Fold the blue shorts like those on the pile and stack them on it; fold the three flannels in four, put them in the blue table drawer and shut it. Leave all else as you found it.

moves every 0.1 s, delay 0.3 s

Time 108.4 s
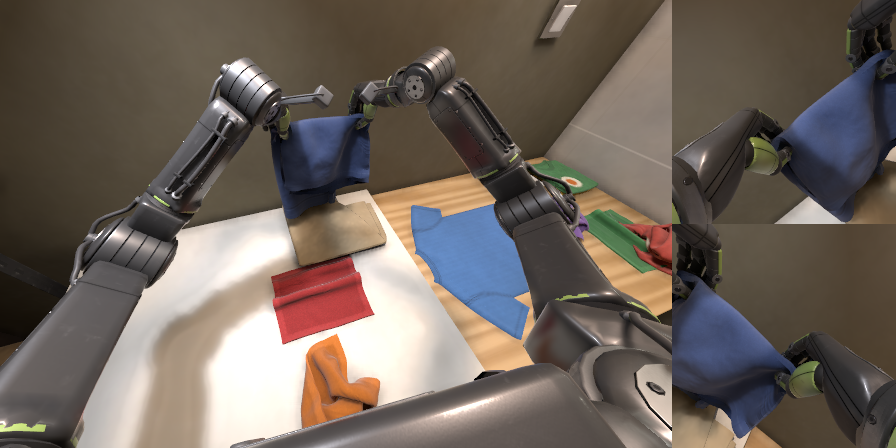C548 R515566396481593533454463581003t517544622i522563626m504561625r487557622l472558609e584571318 L469566381496593537509537408002t516456621i520438625m504439625r488444622l473442609e424572300 E488548

hold
hold
hold
hold
hold
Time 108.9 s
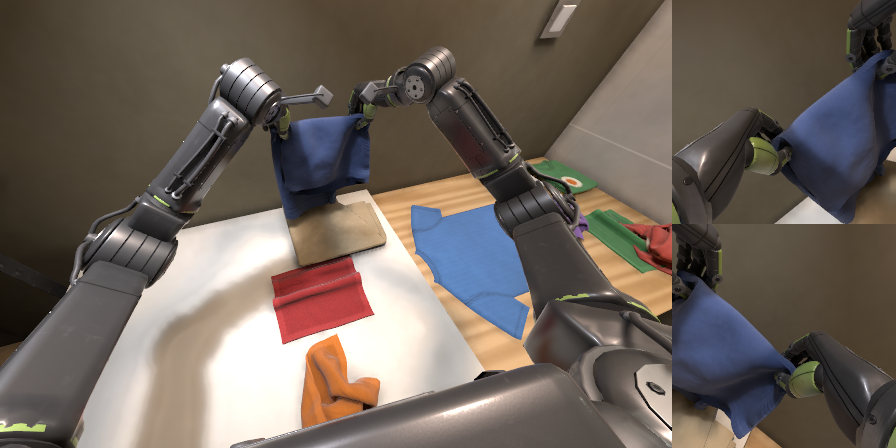C548 R515566396481593532454463581003t517544622i522563626m504561625r487557622l472558609e584571318 L469566381496593537509537408002t516456621i520438625m504439625r488444622l473442609e424572300 E488548

R499498500502500501500 L499499500503500500500
R498499502505500502500 L498500501505500500500
R497500504507500504500 L497500503507500500500
R497500505508500505500 L496500505509500501500
R497501506509500505500 L495501506511500501500
R496502507510500506500 L495502507513500501500l500501500
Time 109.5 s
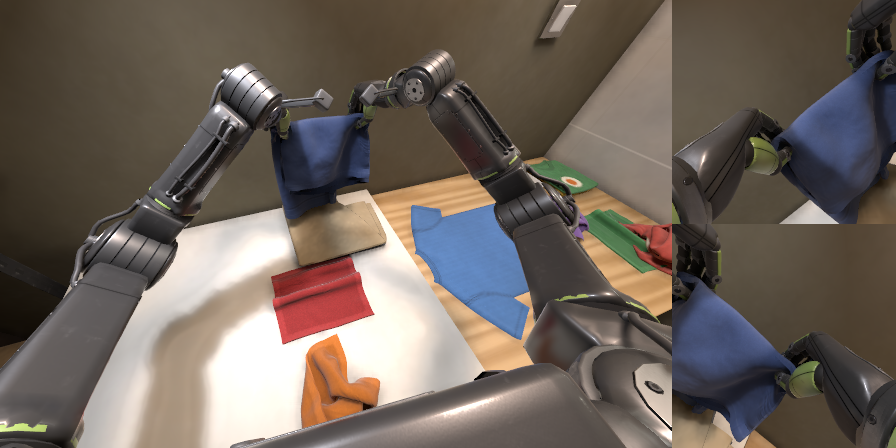C548 R514566397479591537455458579003t517544622i522563626m504561625r487557622l472558609e584573317 L469566382496591542509542410002t516456621i520438625m504439625r488444622l473442609e422574299 E488548

R495502508511500507500 L495502508513499501500
R496502509512500507500 L495502509514499501500
R496502509513500507500 L495502509514500501500
R495502509512500507500 L495503509514500502500
R495502508511500507500 L495502509514500502500
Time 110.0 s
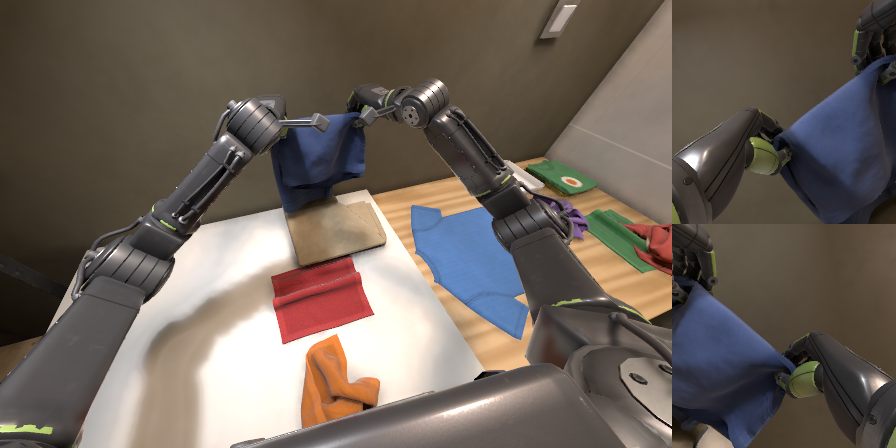C548 R513567402471581551460442570003t517544622i522563626m504561625r487557622l472558609e586579315 L467567387494581558509559419002t516456621i520438626m504439625r488444622l473443609e420580296 E488548

R496502508511500507500 L495502508513500501500i500518494
R496502507510500506500 L496502507511500501500
R496501506509500505500i498483494 L497502505510500501500
R497501505507500504500 L497500504508500500500t502480491m500509496
R498500503506500503500 L497500503506500500500
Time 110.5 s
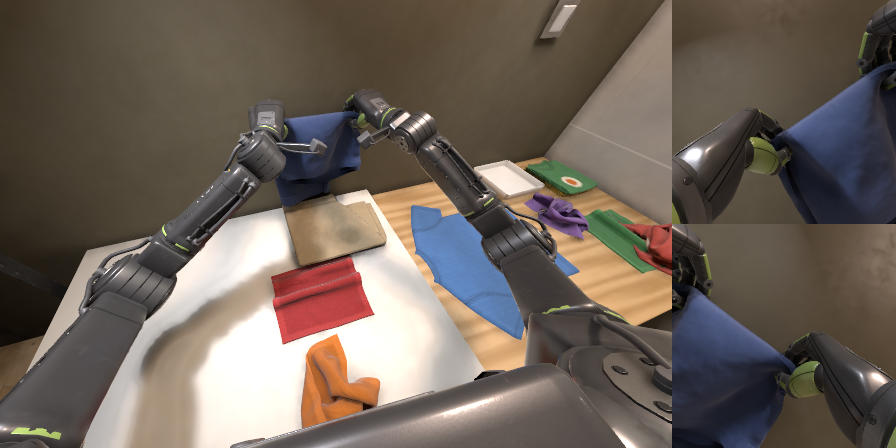C548 R511569408461564567468423555003t517544622i522563626m504561625r488557622l472558609e583589312 L465569394492563577507577437002t516456621i521438626m504439625r488444622l473443609e418587293 E488548

L498498501
R499498499 Lr500501500l500501500
Rm501491497 L499498498501500500500i499519493
hold
Ri500482494r500498500l500499500
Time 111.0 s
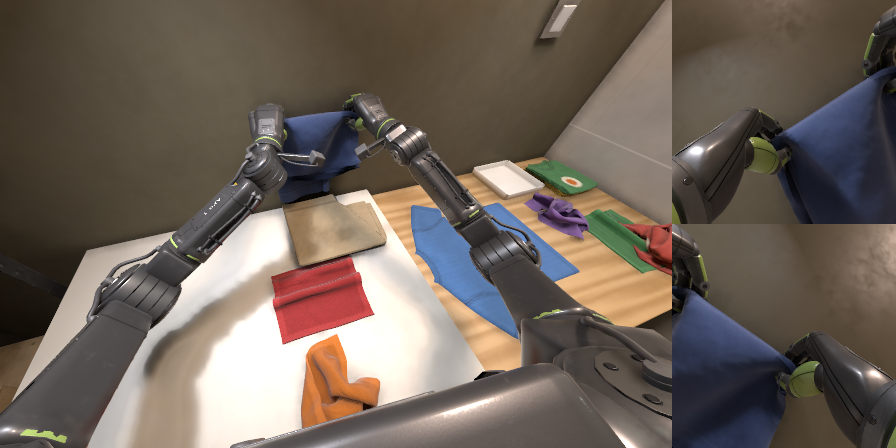C548 R509569412458553574473415546003t517544622i520563626m504561625r488557622l472558609e580594310 L464569397491553584506585447002t516455622i521438626m504439625r488444622l473443609e419591291 E488548

Rt502521490m500491496 Lt502480490m501510496
hold
Rt501522489r500498499
Ri498482493
hold
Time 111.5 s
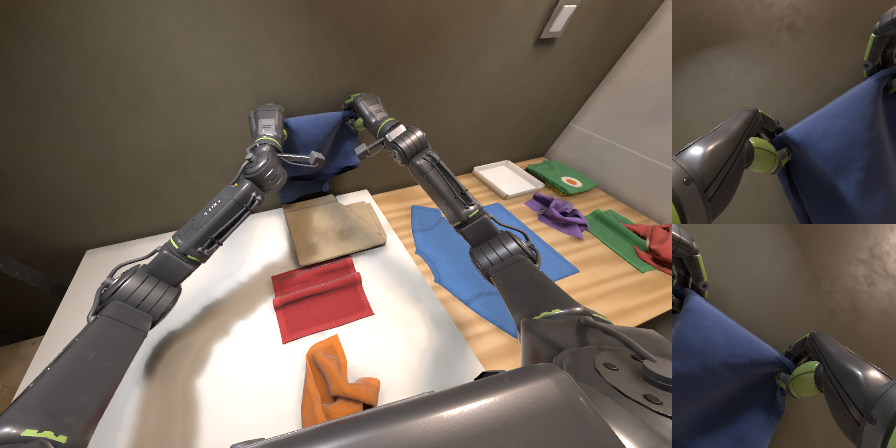C548 R509569412458553574473415546003t517543622i522562626m504560626r487557622l472557609e580594310 L464569397491553585506585448002t516456622i522438626m504439626r488445622l473444609e419591291 E488548

Rr500498500
Rm501491496
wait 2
R499500498 L499501498
R500504497 L500504498
R500507496 L500507497e499501499
R500510496 L500509496
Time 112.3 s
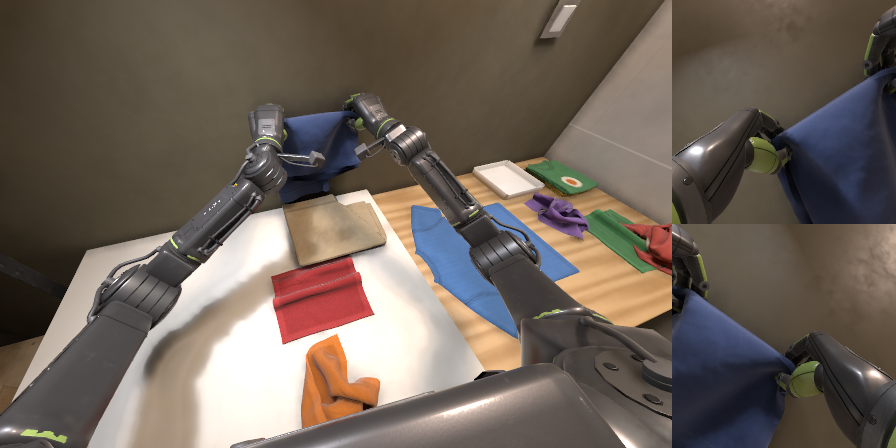C548 R509569412458553574473415546002t517543622i520562626m504560626r487556622l472557609e580594310 L464569397491553585506585448002t516456622i522438626m504439626r488445622l473444609e419591291 E488548

R500511495 L500511495
R500513494 L500514494
R501514493 L501514493
R501515492 L501515492
R502515491 L502516490
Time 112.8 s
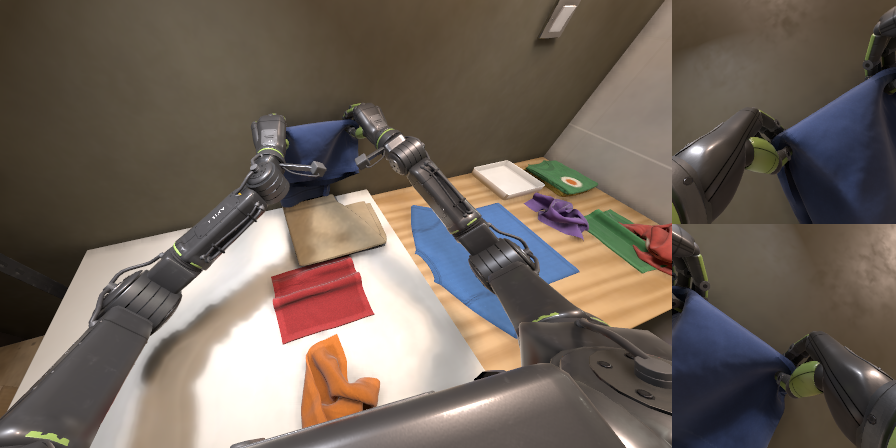C548 R510576410458553574473415546002t517543622i520562626m504560626r487556622l472557609e580597308 L464575396491553585506585448002t516456622i522438626m504439626r488445622l473444609e418594289 E488548

R502516489 L502516489
R503515487 L502516488
R503515487 L503515487
R504514487 L503514487e498508493
R504513487 L504512487
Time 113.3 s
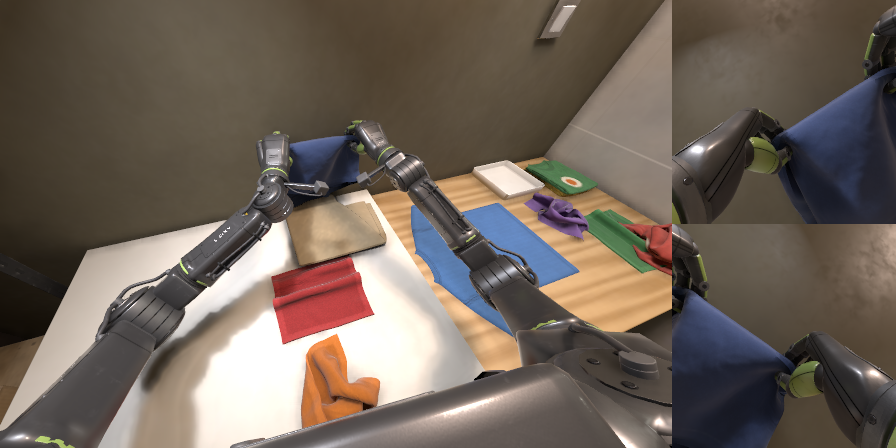C548 R511585406458553574473415546002t517543622i520562626m504560626r487556622l472557609e581604303 L465585391491553585506585448002t516456622i522438626m504439626r488445622l473444609e418600285 E488548

R503510487 L503511487
R503508487 L503510487
R502507489 L502507489
R502505491 L502505491
R501502494 L501502494
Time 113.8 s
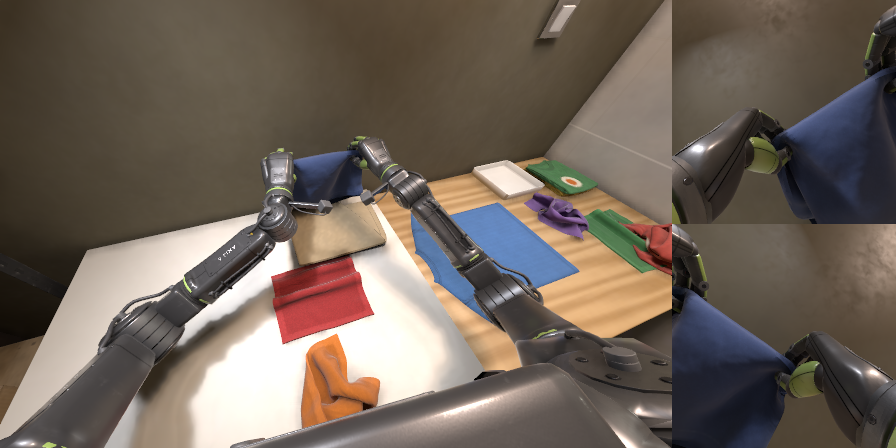C548 R513592400458553574473415546002t517543622i520562626m504560626r487556622l472557609e583610295 L468592385491553585506585448002t516456622i522438626m504439626r488445622l473444609e418605281 E488548

R500501497
R499499498
hold
hold
hold
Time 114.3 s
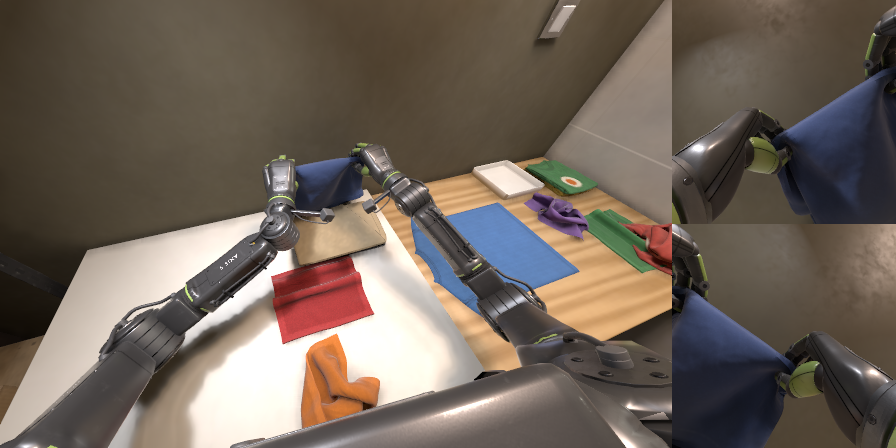C548 R514595397458553574473415546002t517543622i520562626m504560626r487556622l472557609e584612292 L469595382491553584506585447002t516456622i522438626m504439626r488445622l473444609e418608278 E488548

hold
hold
hold
hold
L499499498
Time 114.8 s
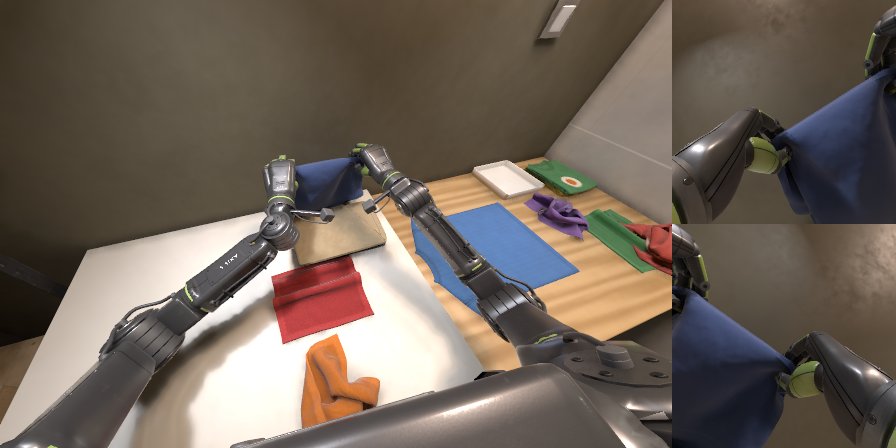C548 R514595397458553574473415546002t517543622i520562626m504560626r487556622l472557609e584612292 L469595382491553584506585447002t516456622i522438626m504439626r488445622l473444609e418608278 E488548

hold
R499499498 L499500498
R500502497 L500503497
R501506495 L501507495
R501508493 L501508493
R501508491 L502507492
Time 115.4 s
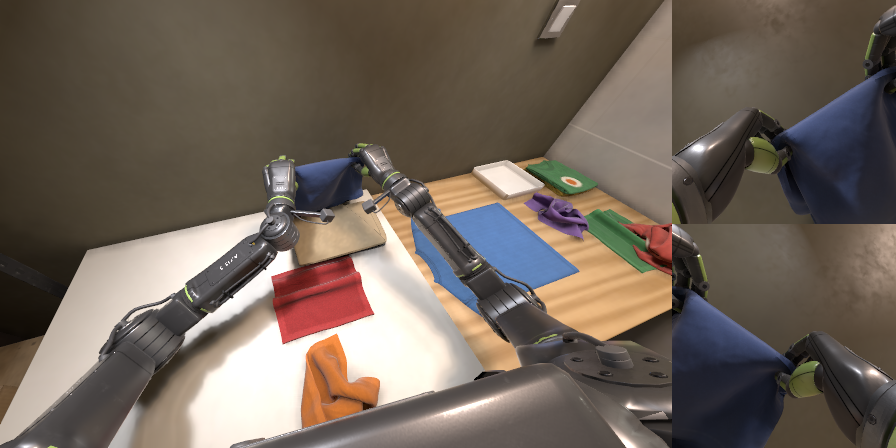C548 R514595397458553574473415546002t517543622i520562626m504560626r487556622l472557609e584612292 L469595382491553584506585447002t516456622i522438626m504439626r488445622l473444609e418608278 E488548

R502507490 L502508490
R504507487 L503507487
R505506484 L504506484e498505493
R505506481 L505507481e498505492
R505507480 L506507480e499507491
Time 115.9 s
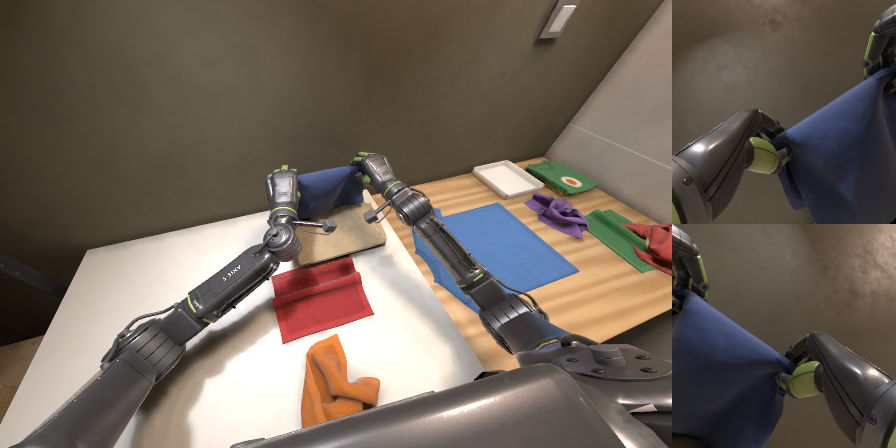C548 R516601392458553574473415546002t517543622i520562626m504560626r487556622l472557609e585616286 L470601377492553584506585447002t516456622i522438626m504439626r488445622l473444609e418612274 E488548

R506508480 L506508479
R506510480499500500500 L505510480499500500500
R506511480498500499500 L505512480498500500500
R505513480498500498500 L505512481497500500500
R505514481497500498500 L506513481496500499500
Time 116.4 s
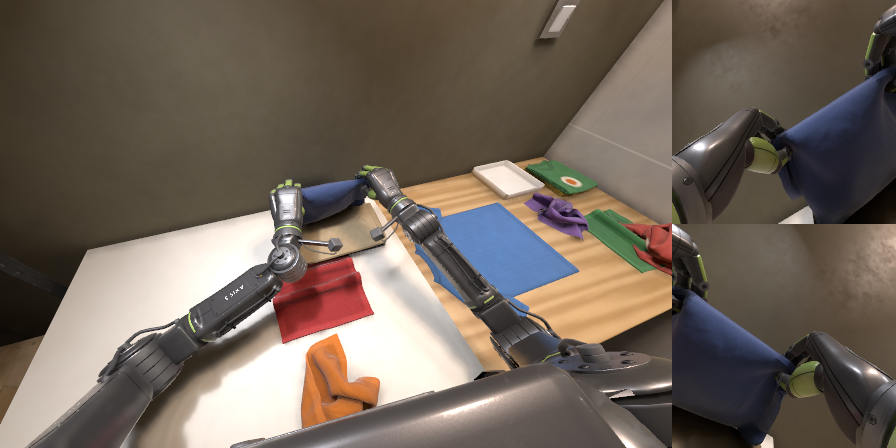C548 R519606382458553573473415546002t517543622i520562626m504560626r487556622l472557609e588619276 L473606367492553584505585447002t516456622i522438626m504439626r488445622l473444609e417616269 E488548

R505514482495500498500 L505515482495500499500
R505515482495500497500l500499500 L505515483495500499500e501504492
R504515484495500497500t502523489 L505515484495500499500e501504493
R504515485495500497500 L504515485494500500500t502479490r500501500e502505493
R503515486495500497500 L504516486493500500500e502505493
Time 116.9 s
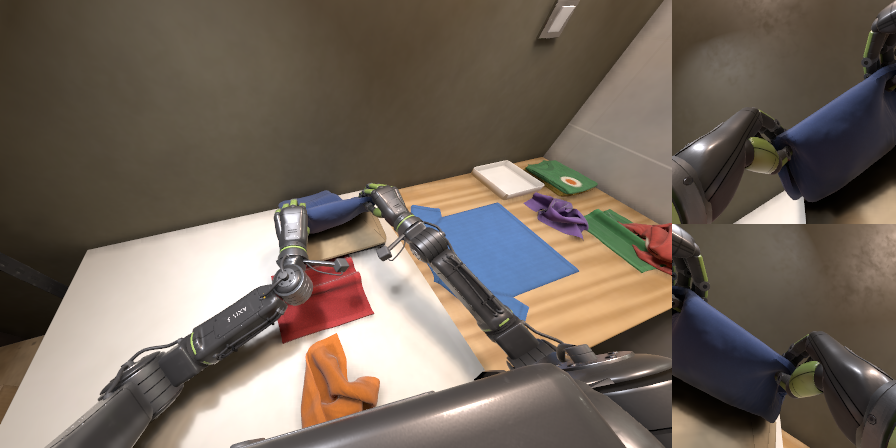C548 R522614372460560569470420552002t517543622i520562626m504560626r487555622l472556609e593620266 L477615357492560580506580440002t516456622i522438626m504439626r488445622l473444609e418620263 E488548

R503514487495500497500 L504514487494500499500e502504494
R503515488494500496500 L503514488494500499500
R502514490494500496500 L502514490493500499500
R501513491494500497500 L502513491493500499500
R501511492495500497500 L502512492494500499500
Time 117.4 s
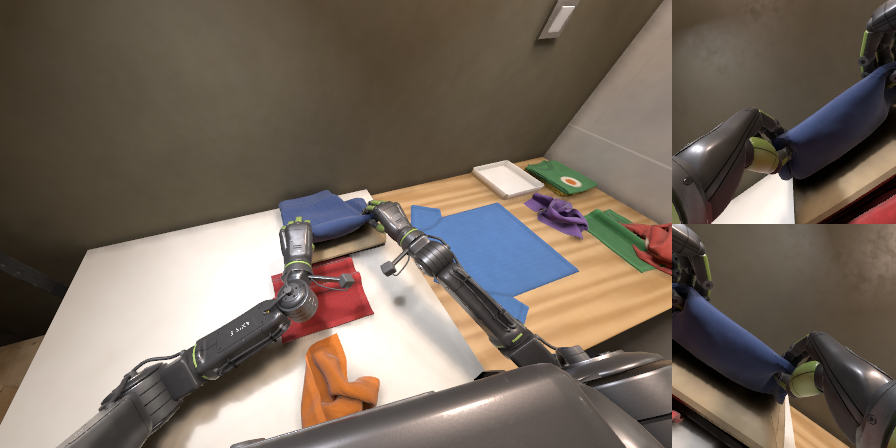C548 R524623365464568564466427559002t517543622i520562626m504560626r487555622l472556609e595619261 L479623351493568573507573432002t517456622i522438626m504439626r488446622l473444609e419622260 E488548

R501510493495500497500 L502511493494500499500
R501509493495500497500 L501509494495500499500
R500508494496500498500 L500507495496500500500
R500505496497500498500 L500505496497500500500
R500502498
